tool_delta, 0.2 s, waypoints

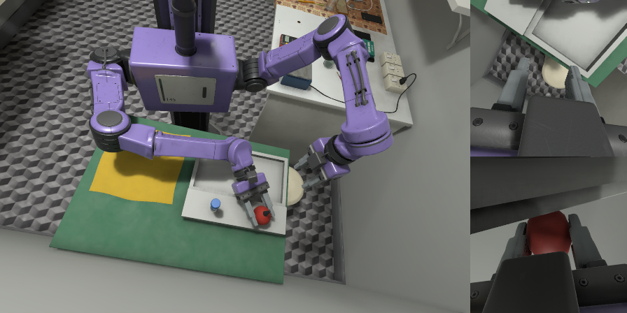R 186 630 90, 42 31 -85, 89 1 45, 49. L 281 526 190, -16 98 -10, -26 6 96, 47. Base. Camera 698, 15 90 40, 99 -16 0

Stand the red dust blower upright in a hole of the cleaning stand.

R500500500500500500527 L500500500 B500500500
